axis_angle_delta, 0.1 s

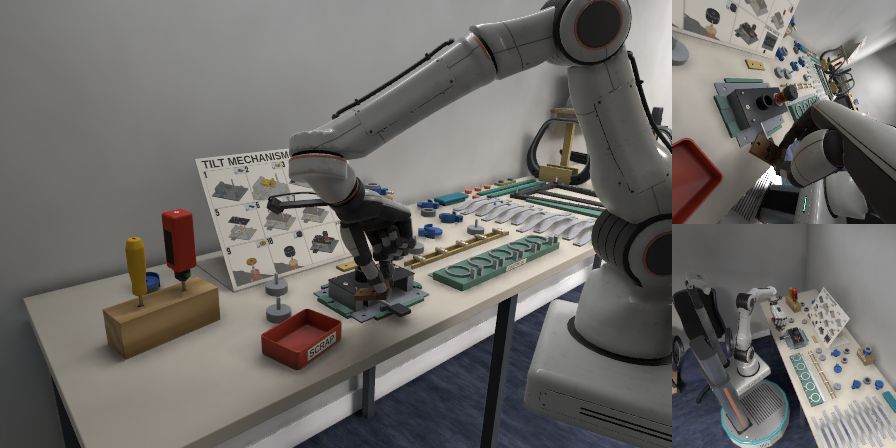R 455 132 98, -34 -3 -94, 9 -100 0, 5, tips 19 51 176, 22 91 177, 9 63 90, -15 61 80, -31 60 72. Base. Camera 134 880 476, 47 -83 -31, -87 -50 1

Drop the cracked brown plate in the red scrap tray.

position: 2.7 5.0 0.3; rotation: 0.10 -0.52 -0.85 4.9; gripper: 0.0; thumb: 0.1 0.8 -0.2; index: 0.1 -0.8 -0.2; middle: 0.0 0.0 0.0; ring: 0.0 0.0 0.1; little: 0.0 0.0 0.0
base: 0.0 0.0 0.0
